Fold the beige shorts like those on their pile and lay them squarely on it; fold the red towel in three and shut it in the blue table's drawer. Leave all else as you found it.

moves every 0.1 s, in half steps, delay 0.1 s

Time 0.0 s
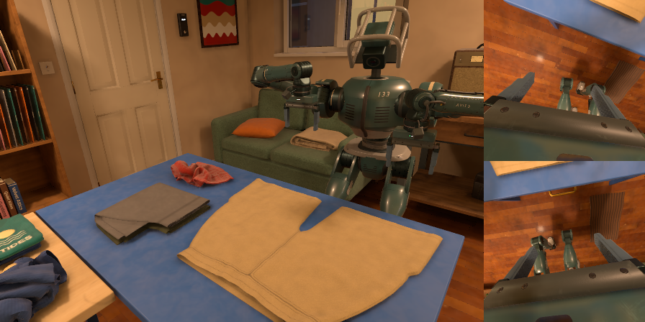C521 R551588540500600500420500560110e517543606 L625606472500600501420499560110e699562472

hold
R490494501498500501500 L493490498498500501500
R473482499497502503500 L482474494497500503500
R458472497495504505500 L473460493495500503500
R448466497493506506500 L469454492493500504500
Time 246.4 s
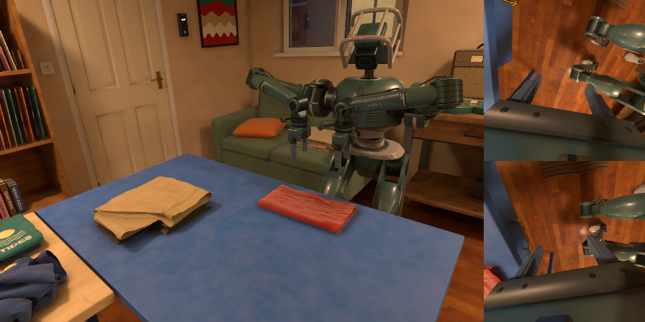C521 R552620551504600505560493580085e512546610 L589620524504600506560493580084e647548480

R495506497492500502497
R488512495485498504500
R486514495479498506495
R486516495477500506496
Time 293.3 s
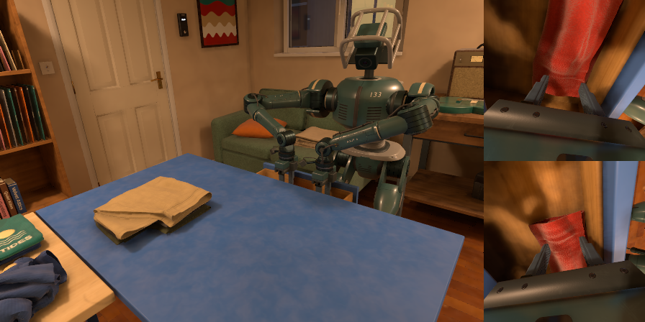C521 R539654549501600500566500575052e506575612 L570655518500600500566500575058e630568485

R508500508502500499491 L511498512500500500485
R506500509 L509500510
R506500509 L508500508
R509502510 L506500507
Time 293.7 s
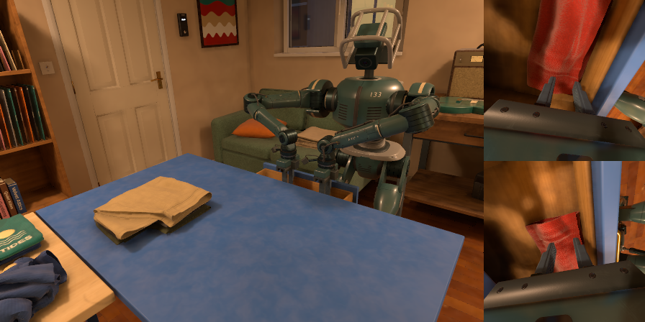C521 R540654550500600500566500575034e506574612 L572654520500600500566500575034e631567484

R511502512 L506500507
R512502513 L509502510
R512500515 L512502513
R512500515 L514500513
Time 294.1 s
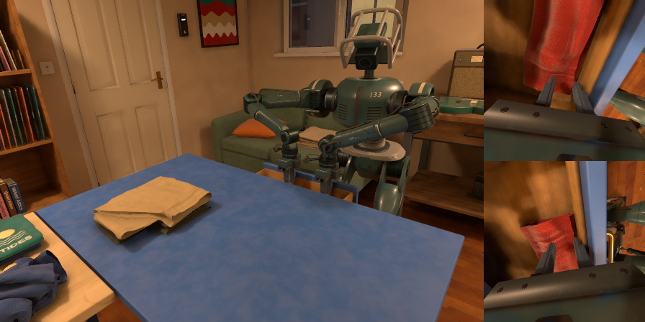C521 R543654553500600500566500575034e506575614 L574654522500600500566500575034e631567484

R514500515 L511500512
R514500515 L506500509
hold
hold
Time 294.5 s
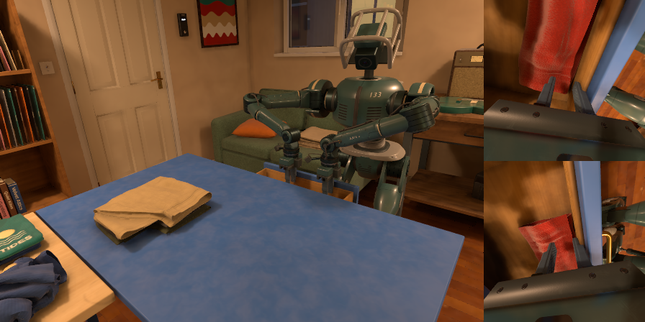C521 R544654554499600499566501575033e506575615 L576654524500600500566500575034e631567484

hold
hold
hold
L501500504
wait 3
R511500512e498494501 L506500507
R515500517 L509500510
R518500520 L512500513
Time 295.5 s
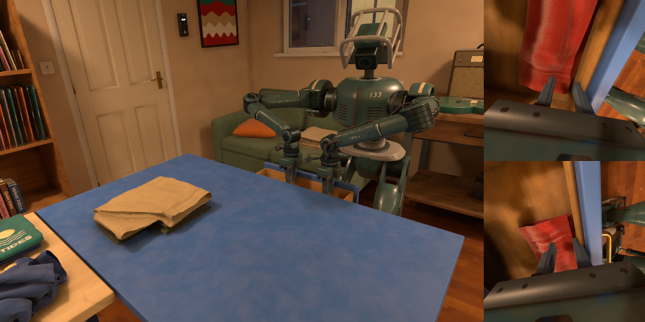C521 R544654555500600500566501575033e506574615 L577654525500600500566500575034e631567484

R518502520 L512500515
R518502520 L512500513
R517502518 L511500512
L506500509
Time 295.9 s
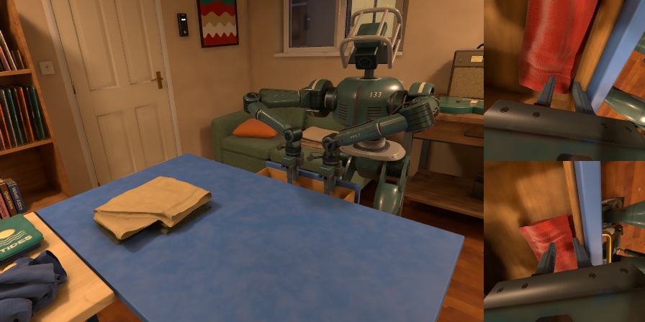C521 R547654557499600500566501575033e506574616 L579654527500600500566500575034e631566484

R509502510 L503500503
hold
hold
R511502512 L505500505
R515502517 L509500510
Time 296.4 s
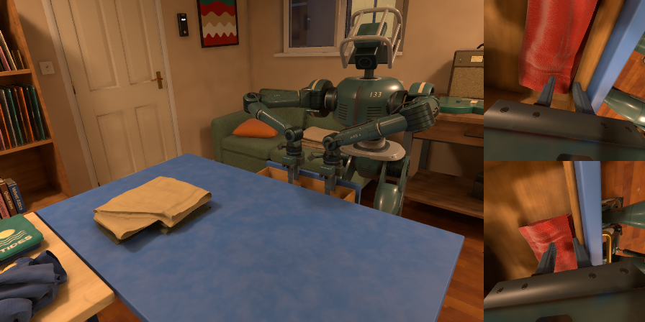C521 R547654558500600500566501575033e506574616 L580654528500600500566500575034e631566484

R518502520 L512500513
R518502520 L512500513
R518502520 L512500513e497494503
R515502519 L511500512e497492503
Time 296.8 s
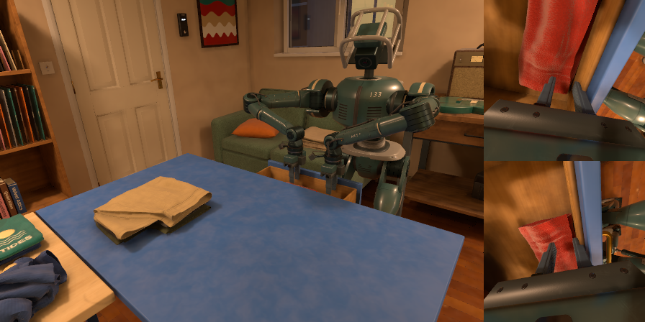C521 R549654560499600500566501575033e506575617 L581654530500600500566500575034e631566484

R512502515
R509502510 L503500503
hold
hold
R500500500500500500489 L494498493498500501488
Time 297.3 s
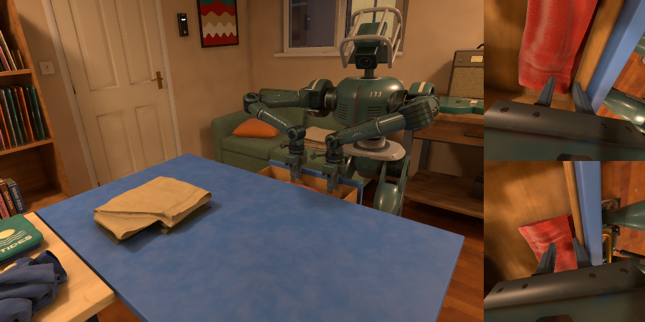C521 R551654562500600500566501575033e506575617 L583654532500600500566500575034e630565485

R494500493500500500477 L488498487498500501476
R485498483499500502500 L482498480499500502500
R480498478497500503478 L479498476497500503476
R479498476 L479498476497500503500
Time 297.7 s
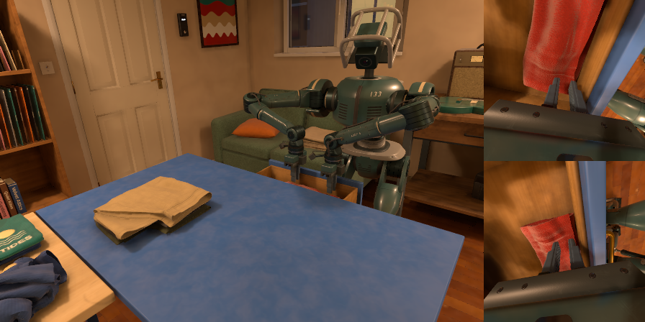C521 R550654561499600500566501575018e506575617 L581654530500600499566501575019e631565484

R479498476497500503500 L477498477497500503500
R479500476495500503500 L479500476497500503500
R480504478495500503500 L480504478495500503500
R480512478495500503500 L480512478495500505500
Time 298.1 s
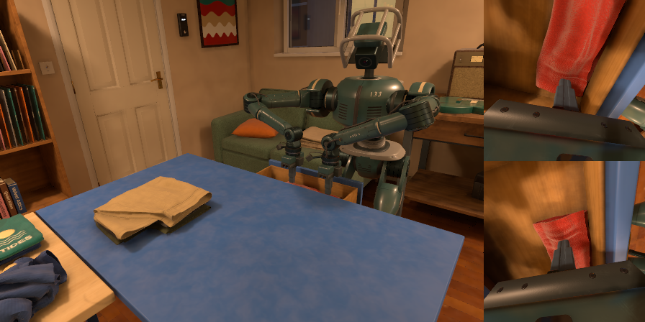C521 R545653555497600496566505575000e506574616 L576654524497600497566504575000e631566484

R482522480495498505500 L480522478495500505500
R488528487495500505500e501506487 L485526483495500503500
R494530491497500503500 L491528490495500503500e489506507
R497528495497500503500 L497528497e493510504
